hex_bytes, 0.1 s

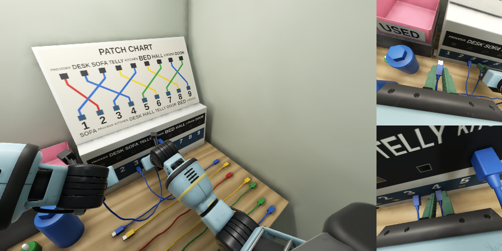R -161 522 488, -40 75 52, 79 0 61, 15. L -272 405 288, -41 74 53, 79 0 61, 15. Base. Head -22 34. Camera 603, 0 56 83, 100 0 0

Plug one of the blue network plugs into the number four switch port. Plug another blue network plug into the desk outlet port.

7E07FF7DB800800800FFF7FE8057F8800800800FFF805801801800800
